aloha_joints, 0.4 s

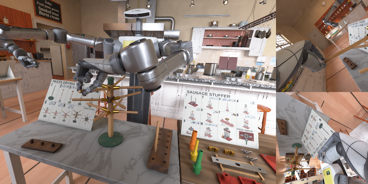R joints 60 92 -67 66 148 -109 104, 488 -551 380, 6 99 -14, -50 -9 -86, 0, tips 17 40 134, 20 53 135, 7 47 74, -11 45 66. L joints 80 31 -88 41 -8 60 77, 778 -19 349, 10 -50 -86, 7 86 -50, 0, tips 17 -40 134, 18 -62 135, 7 -48 68, -11 -46 60. Torso joints 793. Base. Camera 1145 251 471, -94 -20 -27, -23 97 6
[1.397, 0.539, -1.529, 0.719, -0.146, 1.044, 1.352, 0.00, 0.017, -0.040, 0.134, 0.018, -0.062, 0.135, 0.007, -0.048, 0.068, -0.011, -0.046, 0.060, 1.043, 1.600, -1.174, 1.155, 2.578, -1.905, 1.814, 0.00, 0.017, 0.040, 0.134, 0.020, 0.053, 0.135, 0.007, 0.047, 0.074, -0.011, 0.045, 0.066, 0.793, 0.000, 0.000, 0.000]

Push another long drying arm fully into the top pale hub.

[1.389, 0.556, -1.521, 0.762, -0.151, 0.999, 1.373, 0.00, 0.019, -0.056, 0.128, 0.020, -0.045, 0.129, 0.007, -0.048, 0.068, -0.011, -0.045, 0.061, 1.043, 1.600, -1.174, 1.154, 2.578, -1.905, 1.813, 0.00, 0.018, 0.043, 0.133, 0.020, 0.055, 0.135, 0.007, 0.047, 0.074, -0.011, 0.045, 0.066, 0.793, 0.000, 0.000, 0.000]
